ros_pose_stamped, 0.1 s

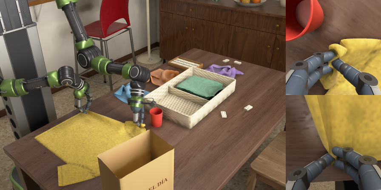R 293 100 21, 0 0 -100, 0 -100 0, 0, tips 0 -7 145, 12 6 146, -12 6 146. L 599 176 36, -2 4 -100, 46 -88 -4, 0, tips 0 5 146, 12 -7 147, -12 -7 146. Base. Camera 1406 -639 864, -59 63 -51, 74 67 -4
right_pose: {position: {x: 0.2927, y: 0.0995, z: 0.0215}, orientation: {x: 1.000, y: 0.000, z: -0.001, w: 0.000}}
right_gripper: {position: 0.0000}
right_thumb: {thumb_x: 0.0000, thumb_y: -0.0066, thumb_z: 0.1454}
right_index: {index_x: 0.0115, index_y: 0.0061, index_z: 0.1462}
right_middle: {middle_x: -0.0115, middle_y: 0.0064, middle_z: 0.1460}
left_pose: {position: {x: 0.5986, y: 0.1760, z: 0.0357}, orientation: {x: -0.971, y: -0.239, z: 0.005, w: 0.021}}
left_gripper: {position: 0.0000}
left_thumb: {thumb_x: 0.0000, thumb_y: 0.0052, thumb_z: 0.1456}
left_index: {index_x: 0.0115, index_y: -0.0069, index_z: 0.1470}
left_middle: {middle_x: -0.0115, middle_y: -0.0068, middle_z: 0.1460}
base: {forward: 0.0000, left: 0.0000, turn_left: 0.000}

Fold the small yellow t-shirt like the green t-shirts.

right_pose: {position: {x: 0.2930, y: 0.0962, z: 0.0290}, orientation: {x: 1.000, y: 0.000, z: 0.002, w: -0.024}}
right_thumb: {thumb_x: 0.0000, thumb_y: 0.0240, thumb_z: 0.1247}
right_index: {index_x: 0.0115, index_y: -0.0182, index_z: 0.1333}
right_middle: {middle_x: -0.0115, middle_y: -0.0174, middle_z: 0.1332}
left_pose: {position: {x: 0.5987, y: 0.1639, z: 0.0599}, orientation: {x: -0.980, y: -0.192, z: 0.013, w: 0.041}}
left_thumb: {thumb_x: 0.0000, thumb_y: -0.0255, thumb_z: 0.1248}
left_index: {index_x: 0.0115, index_y: 0.0188, index_z: 0.1324}
left_middle: {middle_x: -0.0115, middle_y: 0.0163, middle_z: 0.1336}
base: {forward: -0.0002, left: -0.0001, turn_left: 0.000}
